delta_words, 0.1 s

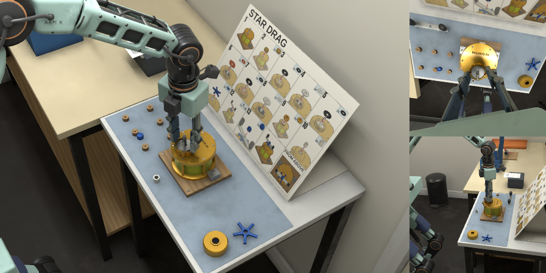R -36 949 804, 0 100 0, 82 0 -57, 45. Base. Camera 1857, 1 76 65, 100 -1 0

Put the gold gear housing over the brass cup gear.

R up 3 B500500500
